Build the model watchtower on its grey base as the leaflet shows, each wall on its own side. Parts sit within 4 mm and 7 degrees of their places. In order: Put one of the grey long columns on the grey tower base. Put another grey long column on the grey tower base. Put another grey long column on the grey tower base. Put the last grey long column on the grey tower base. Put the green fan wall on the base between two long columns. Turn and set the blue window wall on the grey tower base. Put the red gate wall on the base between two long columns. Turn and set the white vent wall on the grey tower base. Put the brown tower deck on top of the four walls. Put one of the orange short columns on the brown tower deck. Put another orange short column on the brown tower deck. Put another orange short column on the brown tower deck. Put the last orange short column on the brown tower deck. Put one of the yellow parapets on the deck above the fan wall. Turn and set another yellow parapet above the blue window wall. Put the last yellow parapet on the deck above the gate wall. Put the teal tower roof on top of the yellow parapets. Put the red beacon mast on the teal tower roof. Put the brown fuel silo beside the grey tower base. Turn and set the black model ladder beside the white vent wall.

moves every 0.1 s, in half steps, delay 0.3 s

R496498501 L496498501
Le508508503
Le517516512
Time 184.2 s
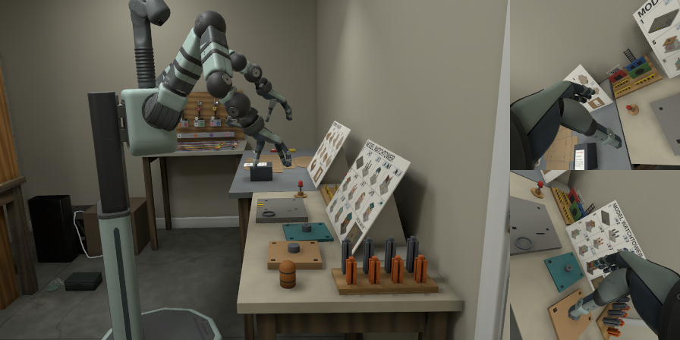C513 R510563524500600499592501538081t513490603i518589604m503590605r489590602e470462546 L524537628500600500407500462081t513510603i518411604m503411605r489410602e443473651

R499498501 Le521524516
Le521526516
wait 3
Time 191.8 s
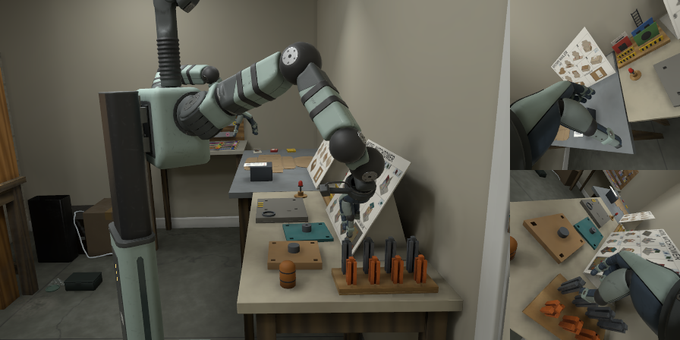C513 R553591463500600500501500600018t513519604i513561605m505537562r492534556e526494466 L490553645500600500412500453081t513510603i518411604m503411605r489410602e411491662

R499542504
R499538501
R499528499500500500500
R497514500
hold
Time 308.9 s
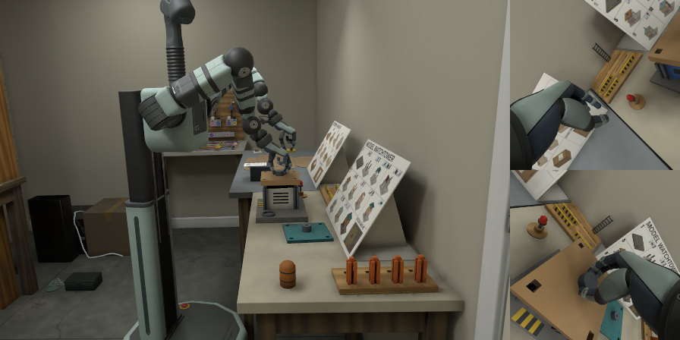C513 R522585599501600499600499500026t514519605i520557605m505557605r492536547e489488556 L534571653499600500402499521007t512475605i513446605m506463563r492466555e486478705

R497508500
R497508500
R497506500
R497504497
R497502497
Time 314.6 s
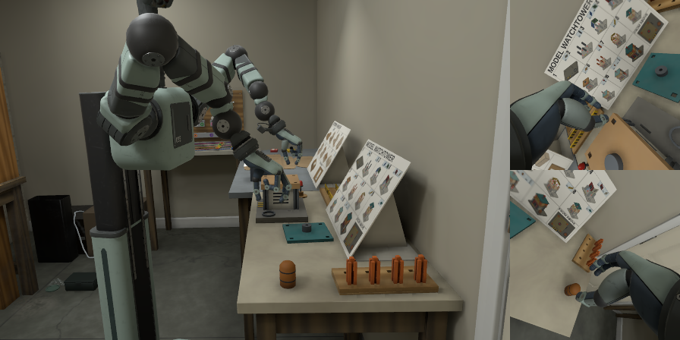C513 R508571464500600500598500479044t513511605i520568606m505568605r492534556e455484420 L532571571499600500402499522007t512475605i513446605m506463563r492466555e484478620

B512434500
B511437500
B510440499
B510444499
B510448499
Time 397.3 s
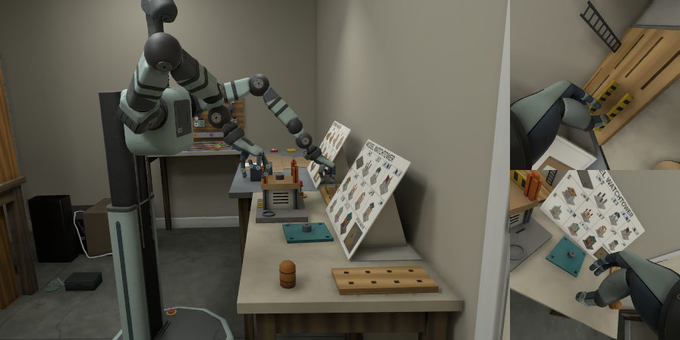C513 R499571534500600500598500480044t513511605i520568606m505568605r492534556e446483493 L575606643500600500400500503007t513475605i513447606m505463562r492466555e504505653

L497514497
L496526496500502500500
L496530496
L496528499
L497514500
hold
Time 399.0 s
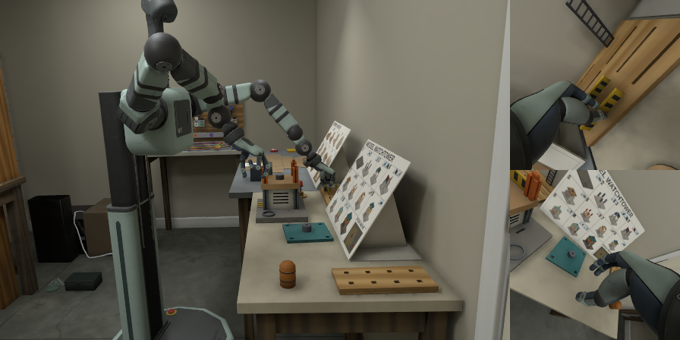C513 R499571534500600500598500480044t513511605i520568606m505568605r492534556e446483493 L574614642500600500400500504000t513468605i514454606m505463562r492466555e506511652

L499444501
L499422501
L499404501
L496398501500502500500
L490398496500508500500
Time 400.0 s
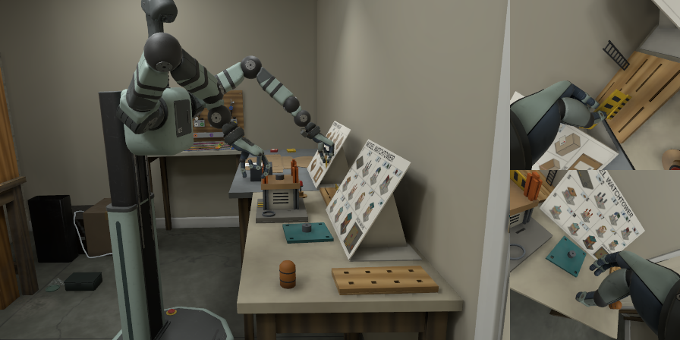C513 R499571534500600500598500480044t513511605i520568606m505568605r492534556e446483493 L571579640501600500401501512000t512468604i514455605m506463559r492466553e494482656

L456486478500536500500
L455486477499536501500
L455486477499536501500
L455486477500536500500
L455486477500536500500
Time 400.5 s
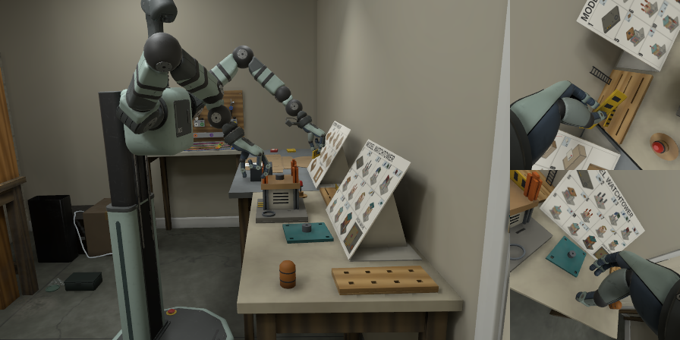C513 R499571534500600500598500480044t513511605i520568606m505568605r492534556e446484493 L561572635501600500409501541000t512468604i514455605m506463559r492466553e489476659

L455486477500536500500e490492515
L454486478500536500500
L455486477500538500500
L455486477501538501500
L455486477500536503500
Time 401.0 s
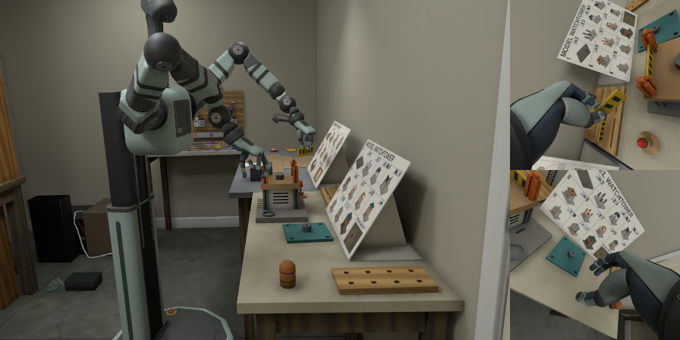C513 R499571534500600500598500480044t513511605i520568606m505568605r492534556e446483493 L548568627501600500431501572000t512468604i514455605m506463559r492466553e484471664

L455486477499536501500
L455486477500536500500
L455486477500536500500
L454488478500536500500
L456494478500534500500
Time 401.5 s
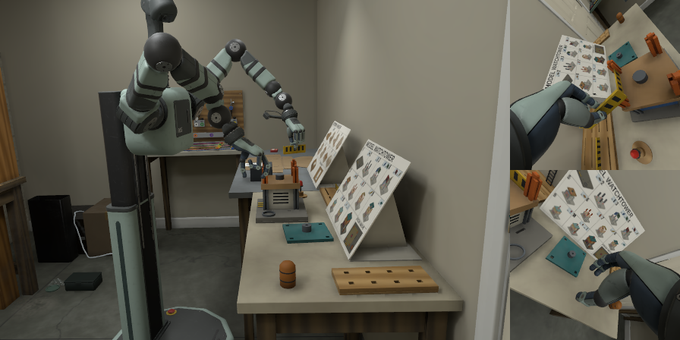C513 R499571534500600500598500480044t513511605i520568606m505568605r492534556e446483493 L537565621500600500457500590000t512468604i514455605m506463559r492466553e482469664

L461500480499532501500
L468512484499526501500
L479524490500516500500
L487524496500508500500
hold
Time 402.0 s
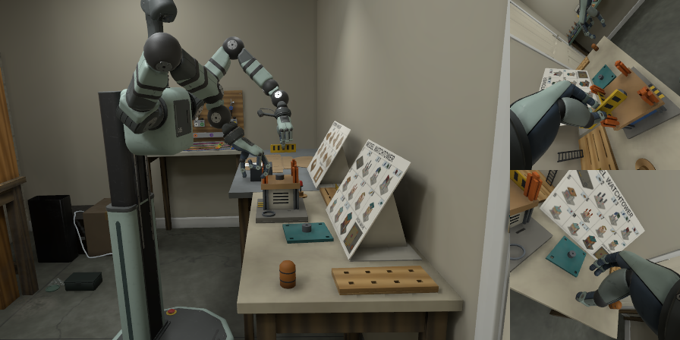C513 R498571534500600500598500480044t513511605i520568606m505568605r492534556e446483493 L526563615500600500489500599000t512468604i514455605m506463559r492466553e480467662

hold
hold
hold
hold
hold
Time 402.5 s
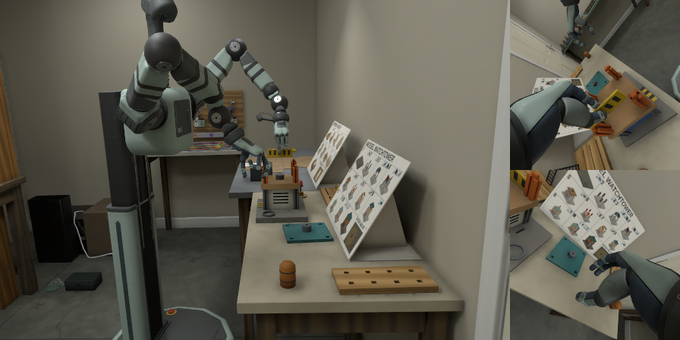C513 R499571534500600500598500480044t513511605i520568606m505568605r492534556e446483493 L523567613500600499497501600000t512468604i514455605m506463559r492466553e482469660

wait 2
L497506500496500499500
L496512499490500498500
hold
Lt501496499i500502500r500500499
hold
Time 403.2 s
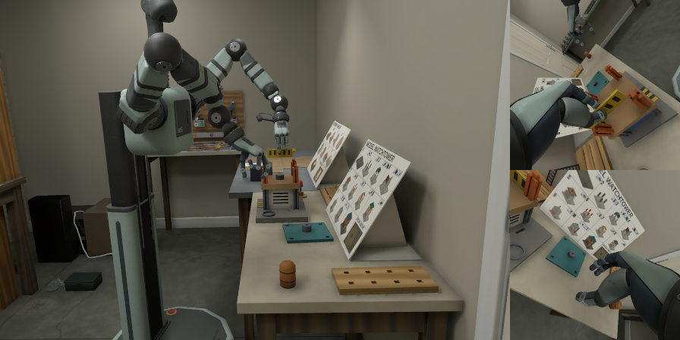C513 R499571534500600500598500480044t513511605i520568606m505568605r492534556e446483493 L523568613501600498497502600000t512468604i514455605m506463559r492466553e483469661

hold
hold
Li501504498
L499500501
hold
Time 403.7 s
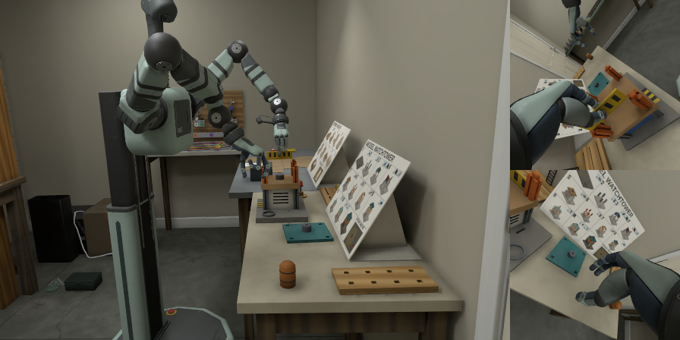C513 R499571534500600500598500480044t513511605i520568606m505568605r492534556e446483493 L523569613501600495497505600000t513467604i513454606m506463559r492466552e484471662

hold
hold
L497500503486504500500
L497502506475506502500
L498502507480504503500
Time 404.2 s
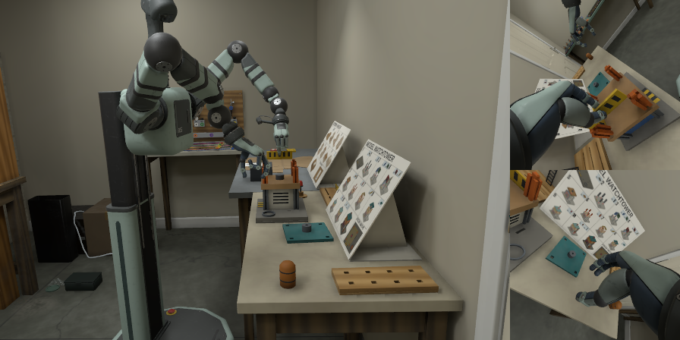C513 R499571534500600500598500480044t513511605i520568606m505568605r492534556e446483493 L523569613501600495497505600000t513467604i514454605m506463559r492466552e484471662

hold
hold
hold
L496498499
hold
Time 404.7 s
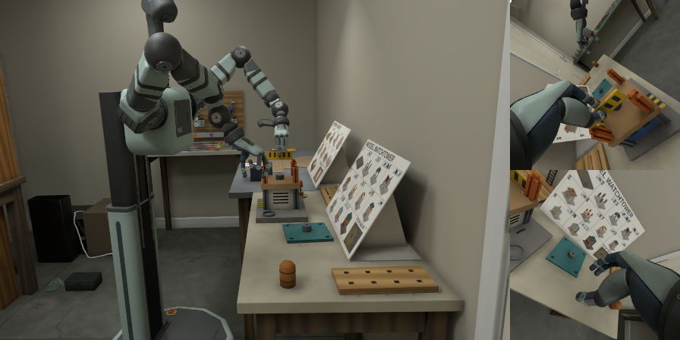C513 R499571534500600500598500480044t513511605i520568606m505568605r492534556e446483493 L523570614500598483499517598000t513467604i514454605m506463559r492466552e486475669

hold
L497500503
hold
hold
hold
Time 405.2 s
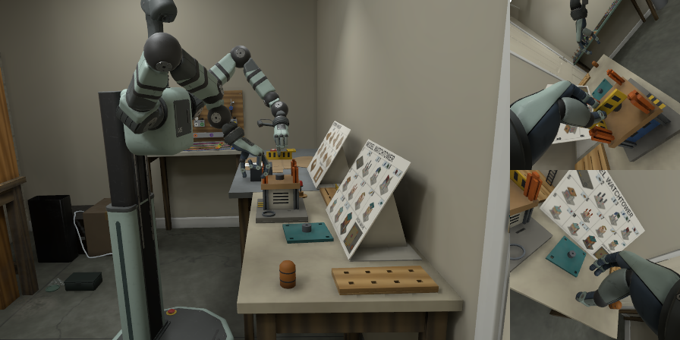C513 R499571534500600500598500480044t513511605i520568606m505568605r492534556e446483493 L523569613500598483499517598000t513467604i514454605m505463559r492466552e486475669

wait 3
L497498497509498497500
L497496494517494495500
L497496494513496496500
hold
hold
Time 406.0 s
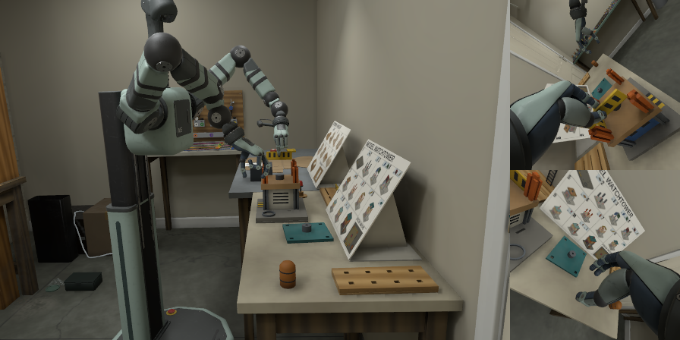C513 R499571534500600500598500480044t513511605i520568606m505568605r492534556e446483493 L523569613501599487498513599000t513467604i514454605m506463559r492466552e485473665

L499500504
hold
hold
hold
hold
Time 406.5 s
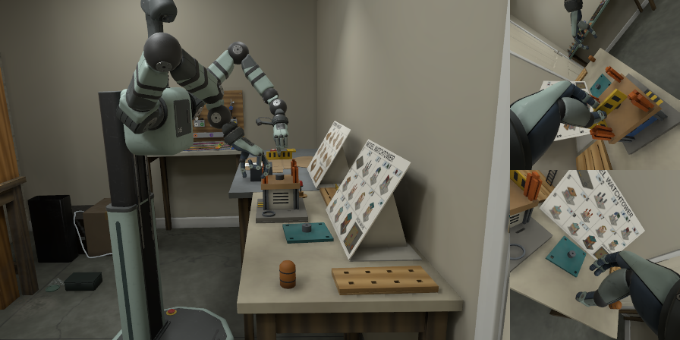C513 R499571534500600500598500480044t513511605i520568606m505568605r492534556e446483493 L523569613502600491497509600000t513467604i514454605m506463559r492466552e484472664

hold
L499504501
L497508500
L497510500
L497510500
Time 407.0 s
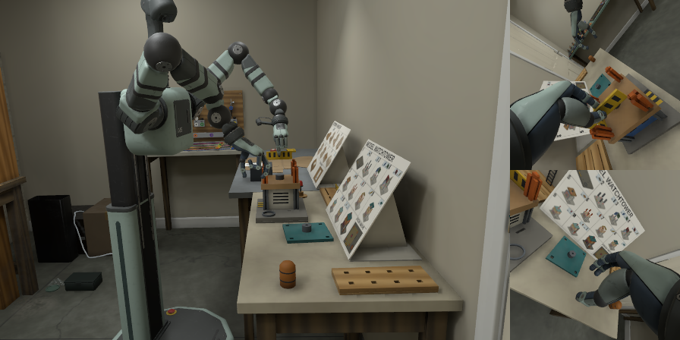C513 R499571534500600500598500480044t513511605i520568606m505568605r492534556e446483493 L523570613502600491497509600000t513467604i514454605m506463559r492466552e485472664

L499512501
L499512501
hold
hold
hold
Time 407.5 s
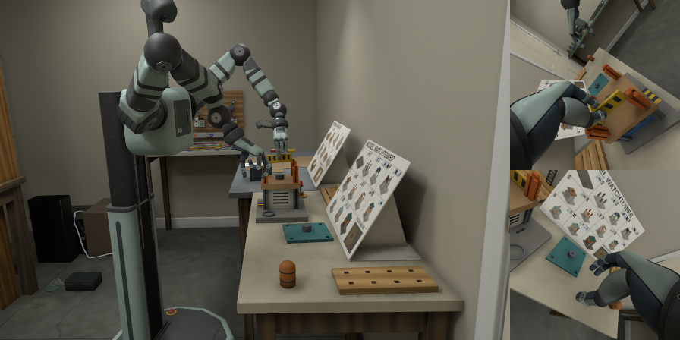C513 R499571534500600500598500480044t513511605i520568606m505568605r492534556e446483493 L523573613502600491497509600000t513467604i514454605m506463559r492466552e487474664

L497484500
L497470500
L499472501501498504500
L499480501501496510500
L500490500501496513500
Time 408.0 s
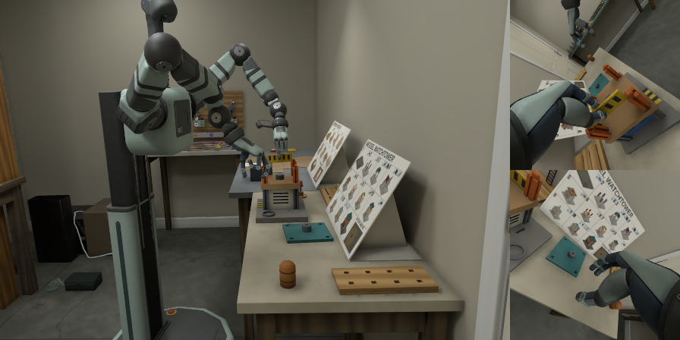C513 R499571534500600500598500480044t513511605i520568606m505568605r492534556e446483493 L523571613502600491497509600000t513467604i514454605m506463559r492466552e486473664

L500496500501496510500
L499500501500498506500
L499500501500500503500
hold
L497498500
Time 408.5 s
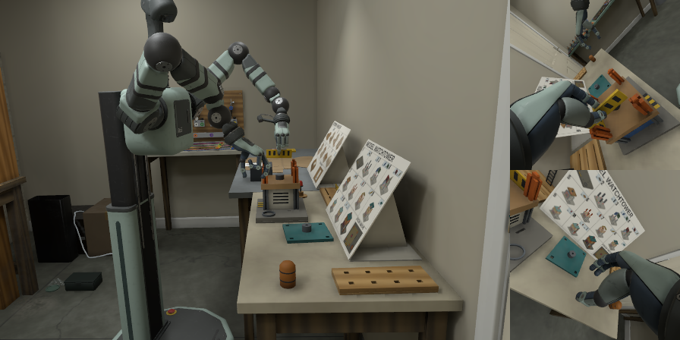C513 R499571534500600500598500480044t513511605i520568606m505568605r492534556e446483493 L523568613494599492494508599000t513467604i514454605m506463559r492466552e485472665

hold
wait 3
L499500501499502496500
L499502501499502493500
L497504503500502494500
L496504501500502494500
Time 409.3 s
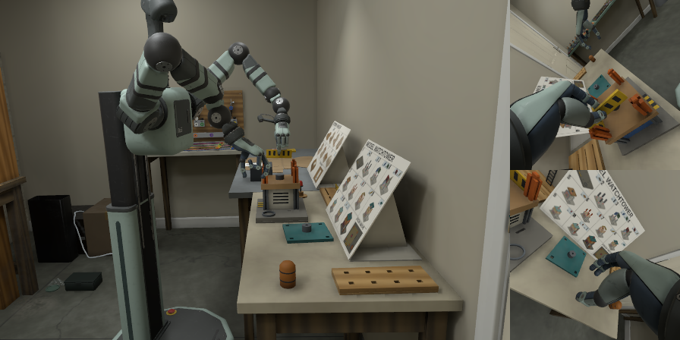C513 R499571534500600500598500480044t513511605i520568606m505568605r492534556e446483493 L523568613494599492494508600000t513467604i514454605m506463559r492466552e485472665

hold
hold
hold
hold
hold
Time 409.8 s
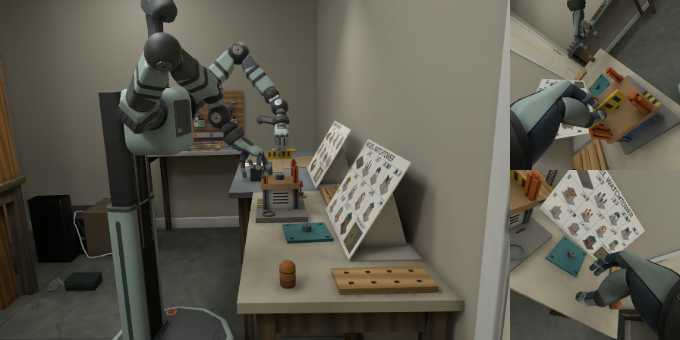C513 R499571534500600500598500480044t513511605i520568606m505568605r492534556e446483493 L523569613498600491496509600000t513467604i514454605m506463559r492466552e485472664

hold
L499506501
L499512501
L499514501
L497512500
L497512500
L497512500
hold
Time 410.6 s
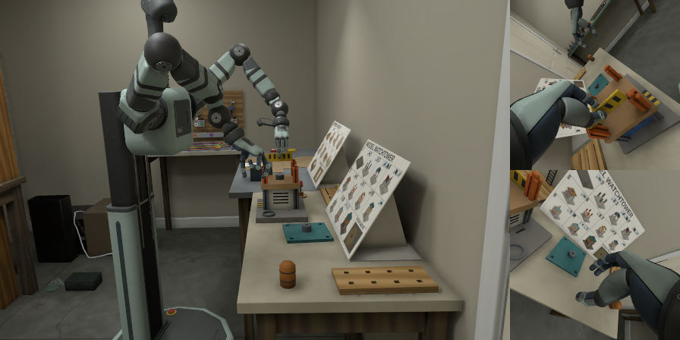C513 R499571534500600500598500480044t513511605i520568606m505568605r492534556e446483493 L523571613498600491496509600000t513467604i514454605m506463559r492466552e486473664

hold
hold
L499512501500502500500
L499528501
L500540500
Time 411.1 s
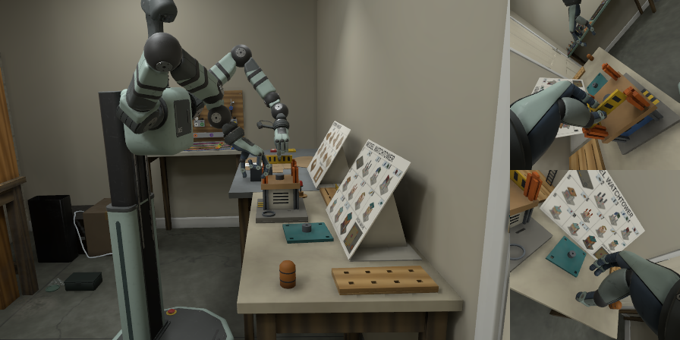C513 R499571534500600500598500480044t513511605i520568606m505568605r492534556e446483493 L523573613498600491496509600000t513467604i514454605m506463559r492466552e487475664

L500546500
L497540500
L497528500
L497516500
L497506500
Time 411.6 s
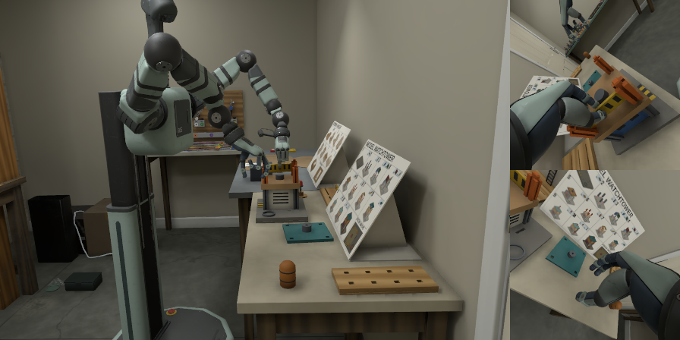C513 R499571534500600500598500480044t513511605i520568606m505568605r492534556e446483493 L523583613498600491497508600000t513467604i514454605m506463559r492466552e492480663

L499502501
L499502501
hold
hold
R511502503500494500500 Lt501498500i500502500
R528506503500488500500t500501500i499499500m500499500 L497498500t500499500i500501500
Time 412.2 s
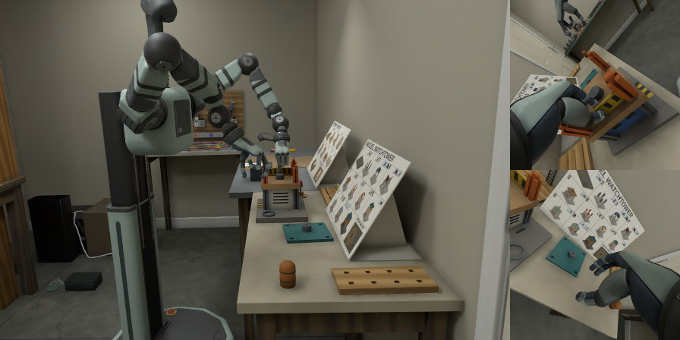C513 R499571534500600500598500480044t513511605i520568606m505568605r492534556e446483493 L523586613498600491497509600000t513467604i514454605m506463559r492466552e494483662

R544526505500484500500t500504500i499497500m500498500r500500499 Lt500501500i500500499
R555546505501478499500t500501500i500499500m500499500r499500500
R562558504501476499500r499500500 L500496500t500501500i500499500
R565564504500476497500r500500501 L499490501i500498500
R566566505500474497500r501500500 L499474501t500503499i500497500
